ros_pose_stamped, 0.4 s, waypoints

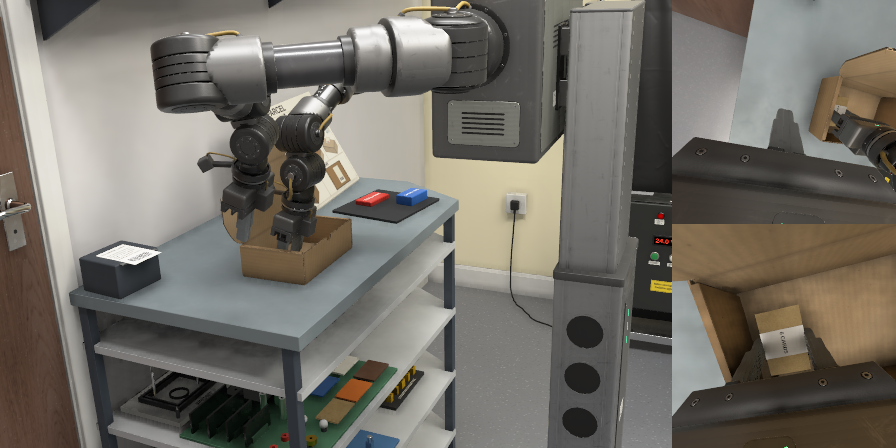R 512 37 25, 25 0 -97, 1 -100 0, 54. L 494 219 150, 31 -16 -94, 0 -98 17, 0. Base. Camera -297 1376 628, 43 -84 -32, -90 -44 -5
right_pose: {position: {x: 0.5118, y: 0.0369, z: 0.0254}, orientation: {x: -0.992, y: -0.004, z: -0.127, w: 0.001}}
right_gripper: {position: 0.0538}
left_pose: {position: {x: 0.4938, y: 0.2189, z: 0.1502}, orientation: {x: 0.984, y: 0.016, z: 0.159, w: 0.085}}
left_gripper: {position: 0.0000}
base: {forward: 0.0000, left: 0.0000, turn_left: 0.000}

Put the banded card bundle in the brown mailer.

right_pose: {position: {x: 0.5120, y: 0.0368, z: 0.0220}, orientation: {x: -0.991, y: -0.004, z: -0.130, w: 0.002}}
right_gripper: {position: 0.0658}
left_pose: {position: {x: 0.4940, y: 0.2188, z: 0.1503}, orientation: {x: 0.983, y: 0.016, z: 0.159, w: 0.085}}
base: {forward: -0.0001, left: 0.0000, turn_left: 0.000}
